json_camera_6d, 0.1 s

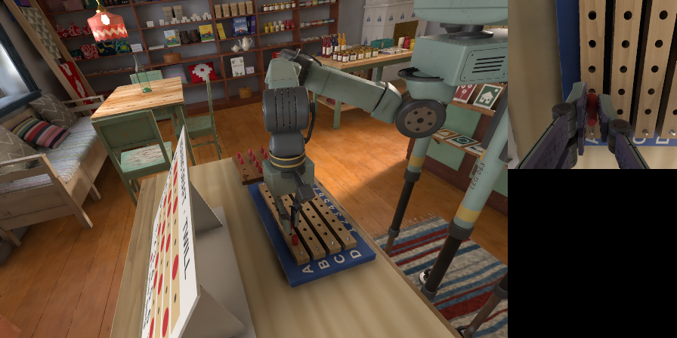R 77 109 519, 11 83 54, 96 -24 17, 10. Base. Camera 472, -11 -83 -54
{"arm": {"position": [0.077, 0.109, 0.519], "rotation": [-0.271, -0.501, 0.822, 0.957, -0.236, 0.171], "gripper": 0.010}, "base": [0.000, 0.000, 0.000]}

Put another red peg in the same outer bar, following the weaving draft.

{"arm": {"position": [0.077, 0.110, 0.520], "rotation": [-0.271, -0.501, 0.822, 0.957, -0.236, 0.172], "gripper": 0.000}, "base": [0.000, 0.000, 0.000]}
